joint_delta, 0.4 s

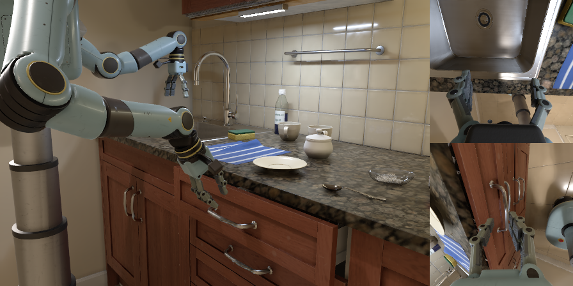R joints -31 41 117 23 -51 -64, 332 -389 107, 52 1 -85, -85 5 -52, 32. L joints 53 0 62 0 -114 0, 614 241 306, 0 0 -100, 0 -100 0, 104. Torso joints 582. Camera -213 -1089 418, 60 78 -19, 79 -61 0

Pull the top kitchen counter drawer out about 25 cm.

R520425446477536402500 L499500502500499500500
